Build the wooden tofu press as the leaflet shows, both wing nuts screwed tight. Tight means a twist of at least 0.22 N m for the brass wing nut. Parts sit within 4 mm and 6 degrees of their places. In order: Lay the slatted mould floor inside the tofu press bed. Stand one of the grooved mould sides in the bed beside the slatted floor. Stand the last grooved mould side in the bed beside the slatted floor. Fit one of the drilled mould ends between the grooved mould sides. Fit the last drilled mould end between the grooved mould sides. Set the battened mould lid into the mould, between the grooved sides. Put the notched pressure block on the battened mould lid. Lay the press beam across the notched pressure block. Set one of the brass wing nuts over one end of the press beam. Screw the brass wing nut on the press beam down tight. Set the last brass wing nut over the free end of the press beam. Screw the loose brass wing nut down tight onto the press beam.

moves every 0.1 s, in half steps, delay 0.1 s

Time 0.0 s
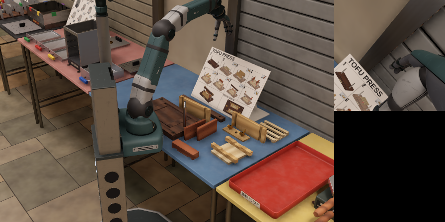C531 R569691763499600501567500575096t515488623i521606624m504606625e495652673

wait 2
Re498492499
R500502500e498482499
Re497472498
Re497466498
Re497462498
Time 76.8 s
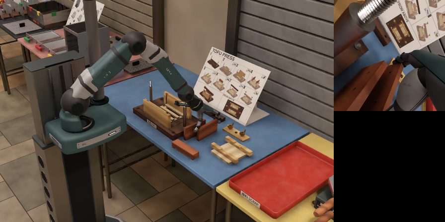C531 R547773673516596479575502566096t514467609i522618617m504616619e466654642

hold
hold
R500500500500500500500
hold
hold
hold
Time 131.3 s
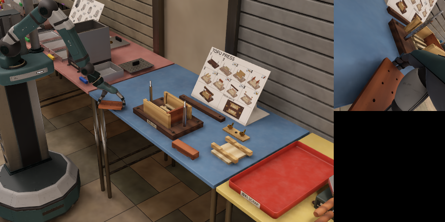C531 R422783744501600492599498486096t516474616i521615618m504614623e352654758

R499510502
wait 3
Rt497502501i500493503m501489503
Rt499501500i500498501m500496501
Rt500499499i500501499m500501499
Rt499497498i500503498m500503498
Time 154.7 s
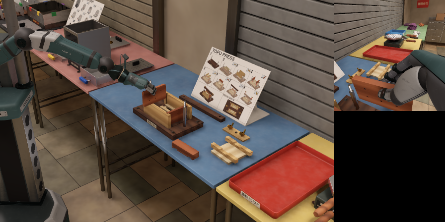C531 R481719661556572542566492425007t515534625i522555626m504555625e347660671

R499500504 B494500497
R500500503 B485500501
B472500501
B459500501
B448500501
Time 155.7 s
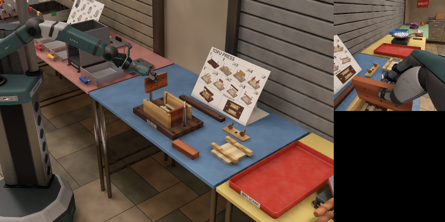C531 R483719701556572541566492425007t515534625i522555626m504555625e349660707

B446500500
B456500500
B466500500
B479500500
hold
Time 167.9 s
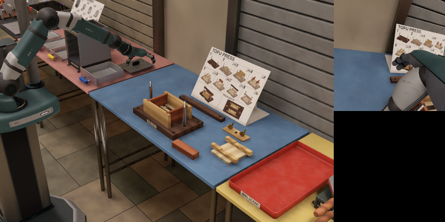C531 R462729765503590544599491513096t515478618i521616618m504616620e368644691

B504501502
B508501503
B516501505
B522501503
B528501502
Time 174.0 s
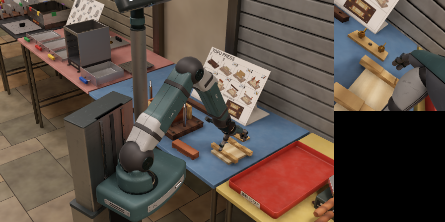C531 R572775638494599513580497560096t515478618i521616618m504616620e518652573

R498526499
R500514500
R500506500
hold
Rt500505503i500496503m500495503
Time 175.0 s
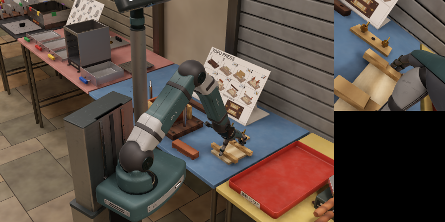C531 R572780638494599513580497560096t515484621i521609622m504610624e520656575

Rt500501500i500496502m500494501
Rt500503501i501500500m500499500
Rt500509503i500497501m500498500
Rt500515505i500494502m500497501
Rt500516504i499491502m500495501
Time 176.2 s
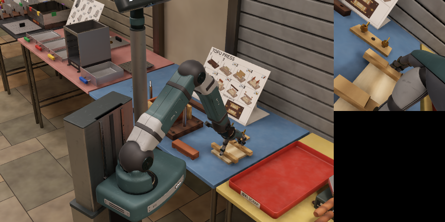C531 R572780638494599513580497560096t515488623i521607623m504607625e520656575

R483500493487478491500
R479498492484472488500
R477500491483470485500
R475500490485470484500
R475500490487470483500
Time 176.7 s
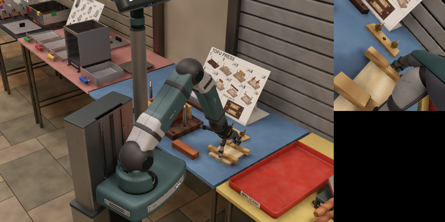C531 R568780636502600502567497575096t516488623i521608623m504607625e518654575

R475500490489468482500
R475502490487468481500t498513503
R478502489490470480500
R483502493490470480500
R488502493491470479500
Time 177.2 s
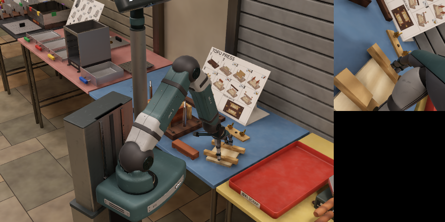C531 R562780633520598494543497590096t515488623i521608623m504607625e515652575

R491502496492472477500
R494502498495474476500
R496504499495478479500
R498506499496484485500
hold
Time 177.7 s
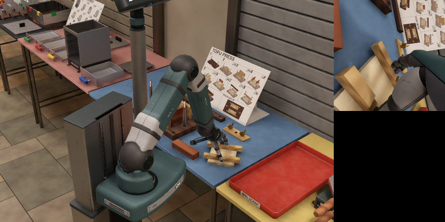C531 R561779632541591495519496598096t515488623i520608623m504606625e514652576

hold
hold
R500500500500500500500
hold
hold
hold
R500500500500500500500
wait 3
Rt499509502i500493502m500498500
Rt500502501i500498501m500499500
Rt500499500i500501499m500501500
Rt500497499i500503498m500504499
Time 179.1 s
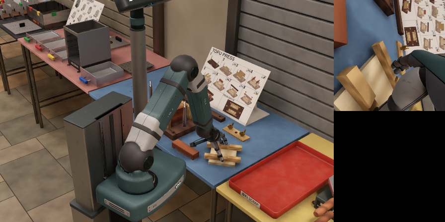C531 R561779632544590496517495598096t515487622i521608623m504605625e514652576

Rt500496498i500505496m500506497
Rt498488493i500513491m500512493
Rt501491495i500508495m500508495
Rt501496497i500502499
hold
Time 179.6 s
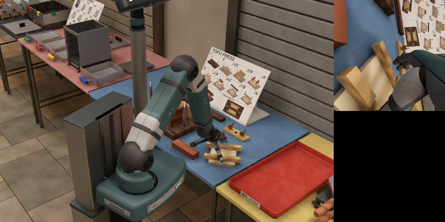C531 R561779632544590496517496598096t514476618i521619616m504616619e514652576

Rt500501500
hold
hold
R500484500
R500464500
R498438499
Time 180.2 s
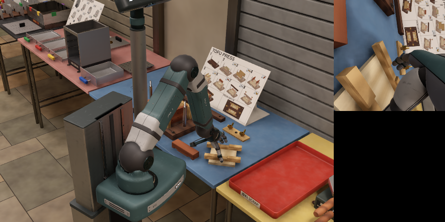C531 R561777632544590496517496598096t515477617i521616618m504616619e512649574

R498422499
R500412500
R500410500497500500500
R502412501
R504412501500500500500
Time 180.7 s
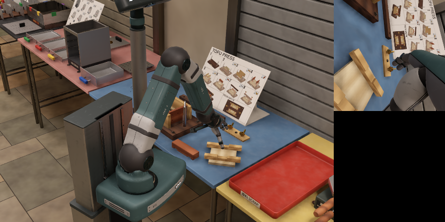C531 R561757632543590496517497599096t515477618i521616618m504616619e503637563

R508412499502502501500
R516412495500506503500t500498499i500505497m501505497
R531418491502510504500t500496497
R547426487502514504500
R566436481502520507500m500501499
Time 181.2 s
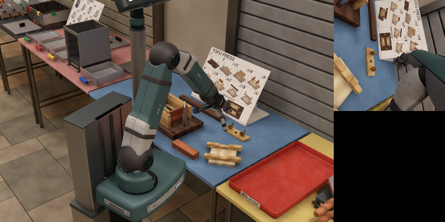C531 R565735631542591495522496597096t515475616i521620616m504620617e496630552

R582448473504526508500
R590464464506530509500
R594478460506530509500
R595482455506530509500
R593486451506530509500
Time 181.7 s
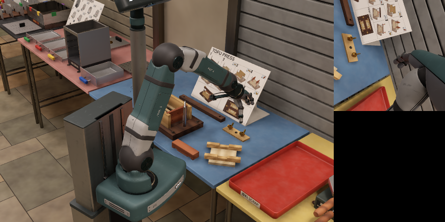C531 R586725623532594490545495589096t515473615i521621615m504621616e503632551

R592486446507530508500
R591486443507530508500
R588484440507528508500
R584486440505528506500
R569490446506524505500
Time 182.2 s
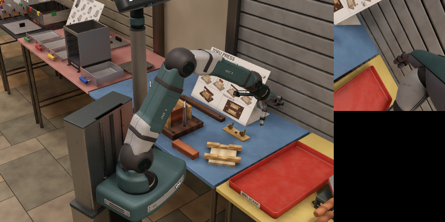C531 R608721609521597488567494574096t515473615i521621615m504621616e512636549

R552492456505518504500
R527496473
R510496490
hold
hold
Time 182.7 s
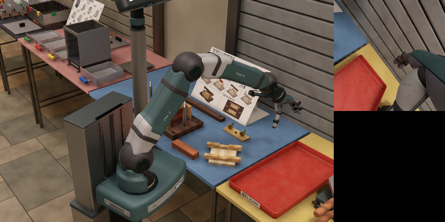C531 R617719602518598489575494566096t515473615i521621615m504621616e515637548

B499500499
B494500492
B485500479
R498500499 B474501463
R498498499 B463502449
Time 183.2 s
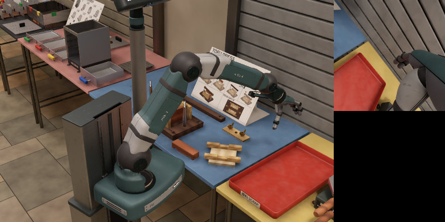C531 R617720599518598488577494564096t515473615i521621615m504621616e514637548

R500498497500502500500 B455502439
B448503431
B445504425
B443504422
B445504426
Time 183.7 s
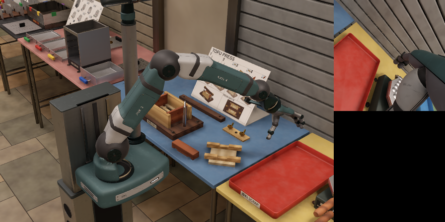C531 R609719576514598484590494543096t515473615i521621615m504621616e498637552

R500500500 B449503431
B455503440
B463502450
R500502500 B473501464
B484501479
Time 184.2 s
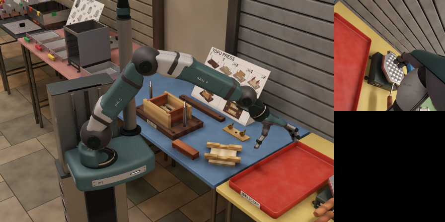C531 R596719558510598481598494521096t515473615i521621615m504621616e481637561

R503502500500500500500 B493501493
R503500500 B493501501
B485500506
B475500510
B465500514
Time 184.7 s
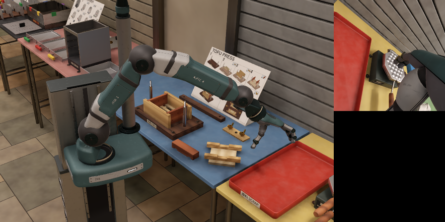C531 R594720562510598482598494521096t515473615i521621615m504621616e479637564

B457500516
B449500519
B443499522
R498498503 B437499525
B433498525
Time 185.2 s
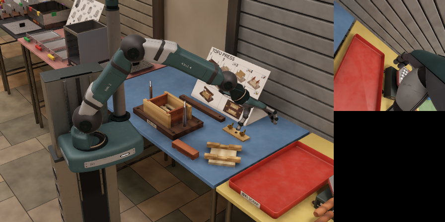C531 R584720595511598482596494527096t515473615i521621615m504621616e470637588

B429498525
B427498526
B427498525
B428498526
B429498524
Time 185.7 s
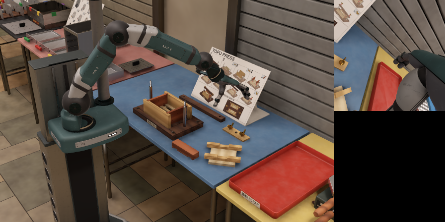C531 R563720648513598483593494536096t515473615i521621615m504621616e449637632

B433498523
B438499521
B443499519
R500500497 B449499517
B457499516
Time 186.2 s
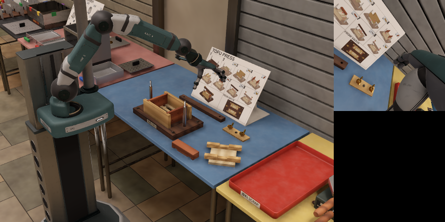C531 R545719683514598484590494543096t515473615i521621615m504621616e434637657

B466499511
B476500507
B485500504
hold
hold
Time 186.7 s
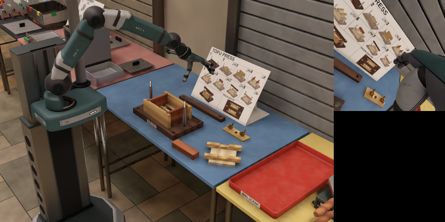C531 R535719699515598485589494546096t515473615i521621615m504621616e424637671

hold
hold
R499500502
hold
hold
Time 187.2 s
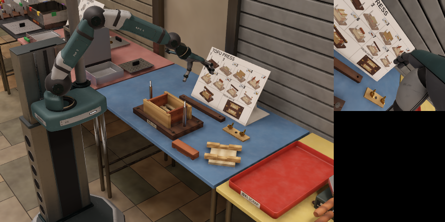C531 R536720699515598485589494546096t515473615i521621615m504621616e424637672

hold
hold
R509514484502506501500
R522528467503512502500
R535546446506518502500
R541556433506520502500
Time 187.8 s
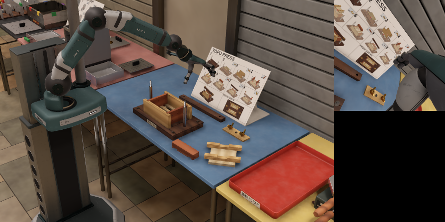C531 R537722696513598485591494542096t515473615i521621615m504621616e426638671

R543562425508522503500
R542560422508524503500
R539560420508524503500
R537560418506524502500
R536560417507522500500
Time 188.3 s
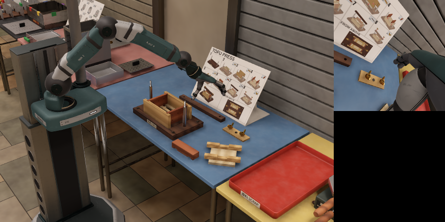C531 R548739676507599490598495521096t515473615i521621615m504621616e440650665

R534558416507524500500
R530558415507524500500
R528558414506522502500
R527560413506522502500
R524558413507522500500
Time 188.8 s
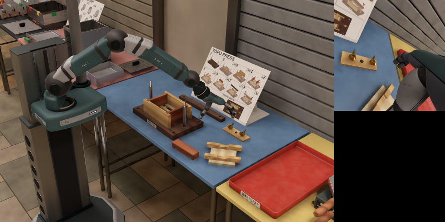C531 R556753657504600495600496502096t515473615i521621615m504621616e448659658

R520558411507524500500
R518554411507522500500
R514546426506518499500
R509536444503514500500
R504520468503508500500
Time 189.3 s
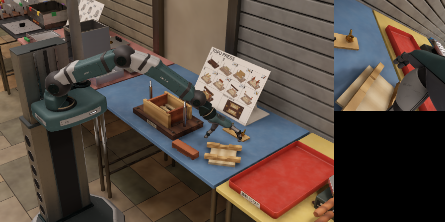C531 R561768635503600501598497481096t515473615i521621615m504621616e455674648

hold
hold
hold
R501526498
R503552500
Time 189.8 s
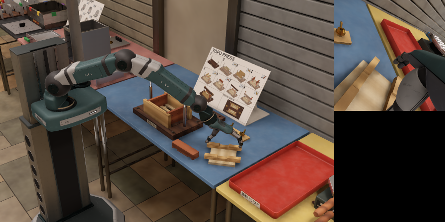C531 R562771632503600502598498479096t515473615i521621615m504621616e456676647

R503562500
R500550500
R497538500
R500528500
hold
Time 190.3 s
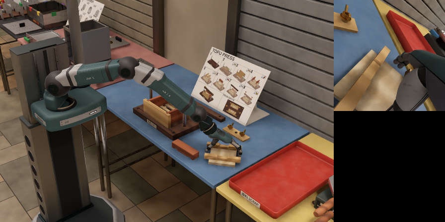C531 R562784632503600502598498479096t515473615i521621615m504621616e458684647

hold
R497500500
Rt500504503i500494504m500495504
Rt500505503
Ri500494504m500495504
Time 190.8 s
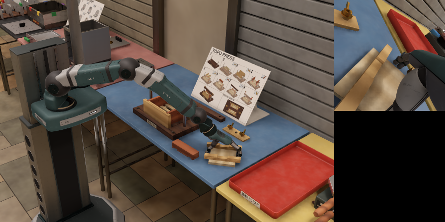C531 R562784632503600502598498479096t515475616i521618617m504619618e458684647

Ri500494503m500494503
Ri500494503m500494503
Rt500502501i500495503m500494503
Rt500503502i500501500m500495503
Rm500496503
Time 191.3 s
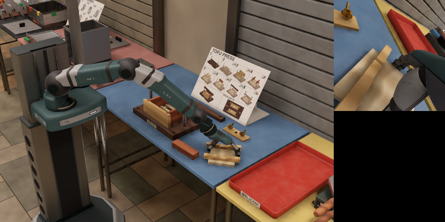C531 R562784632503600502598497479096t515479618i521611621m504610623e458684647

Rt500501500i500498501m499500500
Rt500505501i500494502m500498499
Rt500509503i500490504m500496500
Rt500511503i500491503m500495500
Ri500490503m500494501
Rt500510503i500489504m500493502
Rt499509502
Rm500492502
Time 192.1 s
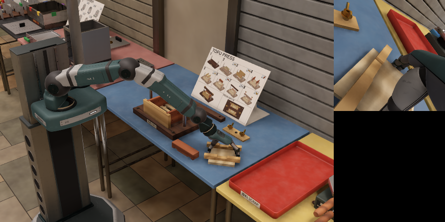C531 R562784632503600502598498479096t516483620i521611622m504610624e458684647

hold
R501490498
R501470498
R501442498
R498418499
R499404502t498508502
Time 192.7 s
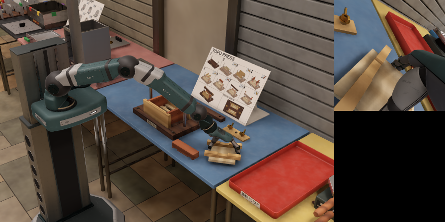C531 R562777632503600502598497479096t516483620i521611622m504610624e456678647

R499402504
R498406513500498500500
R494412528500496500500
R489418549500492500500
R484428573500488500500
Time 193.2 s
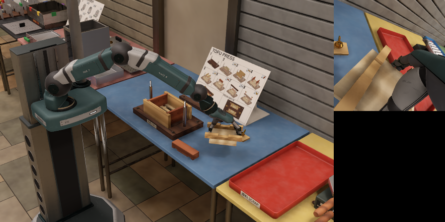C531 R561753636503600502598497481096t515483620i521611622m504610624e450664650

R478444588500486500500
R474458597502486501500
R471468600502484501500
R467474602500484500500t498507501m501492501
R463478602500484500500
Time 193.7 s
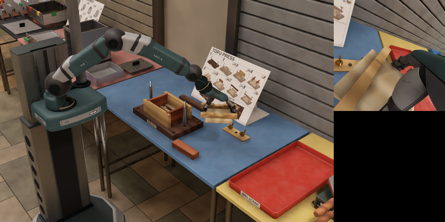C531 R555741659503600502600497493096t515483620i521611622m504610624e443653660

R458478601502484501500
R456476601500484503500
R452476599499482502500
R451476598500482500500
R446476597500484500500
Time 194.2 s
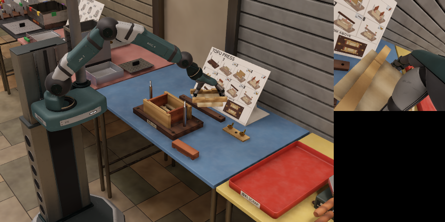C531 R544735685503600502600497509096t515483620i521611622m505610624e434645668

R443476595502484501500
R440476592500482500500
R443478582500484500500
R450482565500488500500
R467488542502492501500
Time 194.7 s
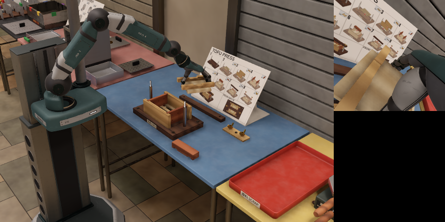C531 R531730705502600503597497522096t515483620i521611622m505610624e426639674

R485494521
hold
hold
hold
B504500500
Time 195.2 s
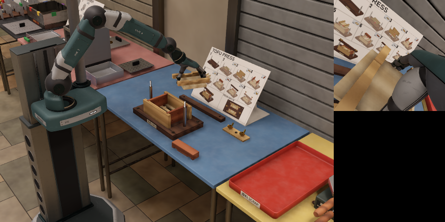C531 R527729711502600503597497525096t515483620i521611622m505610624e424638675

B514500499
R501498498 B528500497
B543500494
B554500492
B560499492
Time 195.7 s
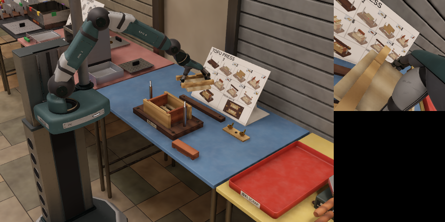C531 R534729702502600503597497525096t515483620i521611622m505610624e430638667

Rt500507502i498488504m500491502 B562499492
B559500494
B552500496
B541500495
B527500496
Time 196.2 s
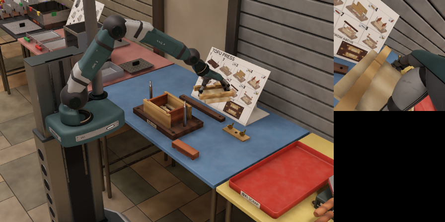C531 R555729673502600504597497522096t516482620i520610622m504609624e451638639

B512500499
hold
Rt498507501i500488503m501492501
hold
hold
